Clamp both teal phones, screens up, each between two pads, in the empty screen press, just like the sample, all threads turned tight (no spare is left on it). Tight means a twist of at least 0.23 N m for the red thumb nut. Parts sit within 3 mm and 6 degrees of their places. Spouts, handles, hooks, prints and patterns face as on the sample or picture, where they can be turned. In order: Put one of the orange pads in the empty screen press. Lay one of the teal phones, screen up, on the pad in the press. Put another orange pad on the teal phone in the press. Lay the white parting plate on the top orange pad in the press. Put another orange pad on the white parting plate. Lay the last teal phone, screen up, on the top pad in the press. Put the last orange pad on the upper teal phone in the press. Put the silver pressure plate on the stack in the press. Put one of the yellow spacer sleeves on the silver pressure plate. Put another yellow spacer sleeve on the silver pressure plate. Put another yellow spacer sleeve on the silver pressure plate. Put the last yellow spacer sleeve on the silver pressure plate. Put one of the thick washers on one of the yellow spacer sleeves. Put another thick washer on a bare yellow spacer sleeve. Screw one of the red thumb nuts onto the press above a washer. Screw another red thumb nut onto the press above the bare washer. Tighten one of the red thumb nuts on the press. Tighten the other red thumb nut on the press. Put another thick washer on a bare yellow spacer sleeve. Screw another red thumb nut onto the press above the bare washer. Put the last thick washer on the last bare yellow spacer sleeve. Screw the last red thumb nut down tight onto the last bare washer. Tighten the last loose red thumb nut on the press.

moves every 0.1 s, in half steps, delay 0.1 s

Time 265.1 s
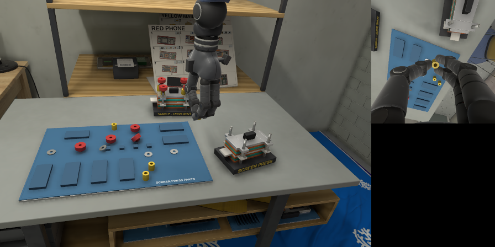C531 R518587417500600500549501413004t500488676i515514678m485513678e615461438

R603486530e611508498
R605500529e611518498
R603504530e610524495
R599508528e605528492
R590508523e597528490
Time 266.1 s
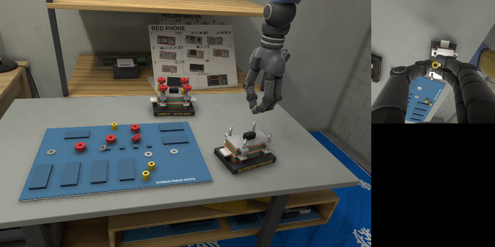C531 R561588430500600500549500413004t500488676i515514678m485513678e663468434

R503498499
hold
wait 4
R499506497
R502516497
R502524497i500492497
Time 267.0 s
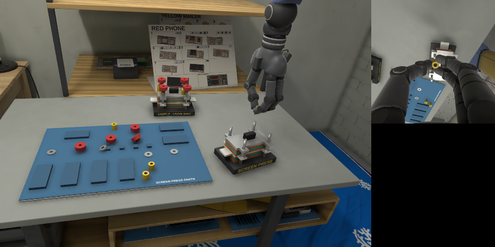C531 R562588430500600500549500413004t500488676i515514678m485513678e664469434

R499528497
R499522497
R499514497
hold
hold
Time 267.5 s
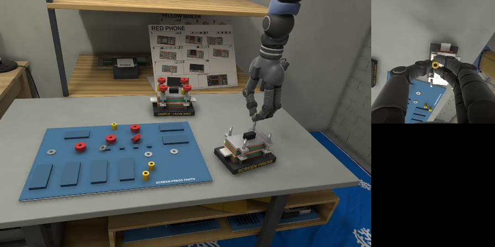C531 R562595430500600500549500413004t500487676i515514678m485513678e663472436

hold
R499500497
R499504497
R499506497
R499508497
